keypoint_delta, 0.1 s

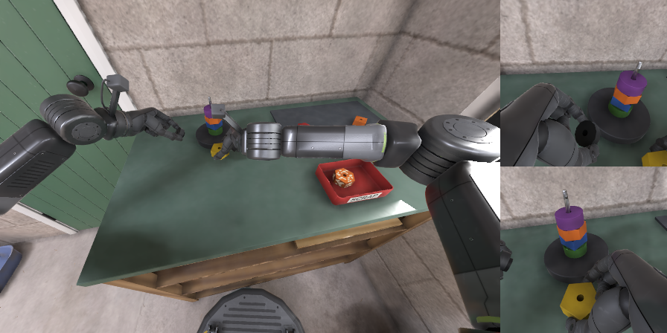R -95 351 384, -65 75 11, 17 0 99, 29, tips 15 16 124, 15 74 125, 6 45 66, -10 41 60, -21 40 54. L -219 307 411, 64 74 20, 30 0 -95, 18, tips 15 -24 124, 15 -69 125, 6 -45 63, -10 -43 56, -22 -42 51. Base. Head 2 39. Camera 403, 0 75 66, 100 0 0

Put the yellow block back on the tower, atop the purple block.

R499469503503500513497500483t500506499i501494500m500500500r500500500l500500500 L500500500495499514505499485t500489498i502511497m500501500r500500500l501500501 B500500500
